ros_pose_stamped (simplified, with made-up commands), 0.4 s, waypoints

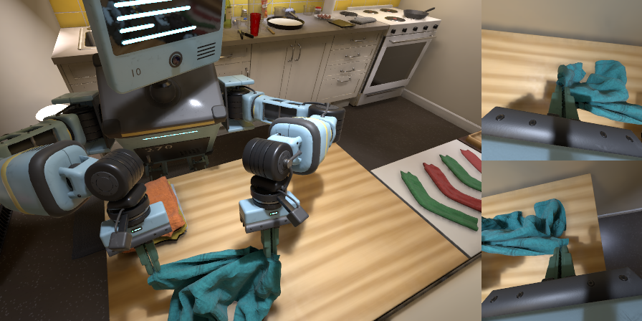R 575 -84 159, 38 7 -92, 17 -99 -1, 2. L 617 155 165, 38 -2 -93, -4 -100 0, 3. Base. Camera 823 2 648, -69 25 -68, 31 95 4
right_pose: {position: {x: 0.5753, y: -0.0845, z: 0.1588}, orientation: {x: -0.977, y: -0.081, z: -0.194, w: 0.021}}
right_gripper: {position: 0.0025}
left_pose: {position: {x: 0.6167, y: 0.1548, z: 0.1649}, orientation: {x: 0.981, y: -0.022, z: 0.193, w: 0.005}}
left_gripper: {position: 0.0029}
base: {forward: 0.0000, left: 0.0000, turn_left: 0.000}

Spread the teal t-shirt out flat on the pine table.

right_pose: {position: {x: 0.5790, y: -0.0618, z: 0.2044}, orientation: {x: -0.969, y: -0.081, z: -0.233, w: 0.025}}
right_gripper: {position: 0.0000}
left_pose: {position: {x: 0.5968, y: 0.2037, z: 0.2074}, orientation: {x: 0.971, y: 0.009, z: 0.239, w: -0.003}}
left_gripper: {position: 0.0000}
base: {forward: 0.0001, left: 0.0000, turn_left: 0.000}
